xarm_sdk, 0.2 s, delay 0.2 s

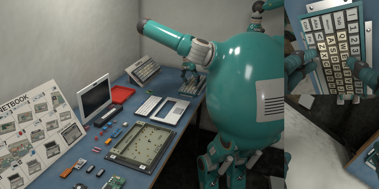R 290 -231 263, 0 0 -100, 0 100 0, 126, tips 0 -75 146, 12 74 147, -12 74 147. L 329 126 56, -11 -17 -98, 80 57 -19, 46, tips 0 32 145, 12 -31 146, -12 -31 147. Base. Camera -949 759 710, 86 -21 -46, -25 -97 -2
right.set_servo_cartesian([290.1, -230.8, 263.1, 180.0, 0.1, 180.0])
right.set_gripper_position(850)
right.move_thumb(0.0, -74.9, 145.6)
right.move_index(11.5, 73.6, 146.7)
right.move_middle(-11.5, 73.6, 146.7)
left.set_servo_cartesian([329.3, 126.1, 56.2, -169.0, 4.3, 126.0])
left.set_gripper_position(309)
left.move_thumb(0.0, 32.0, 145.4)
left.move_index(11.5, -30.8, 146.4)
left.move_middle(-11.5, -31.1, 146.8)
base.move(0.0, 0.0, 0.0)

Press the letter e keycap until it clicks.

right.set_servo_cartesian([290.1, -230.9, 262.8, 180.0, 0.0, 180.0])
left.set_servo_cartesian([321.0, 119.6, 44.0, -168.9, 4.2, 125.9])
left.set_gripper_position(311)
left.move_thumb(0.0, 32.9, 145.5)
left.move_index(11.5, -30.6, 146.5)
left.move_middle(-11.5, -30.6, 146.3)
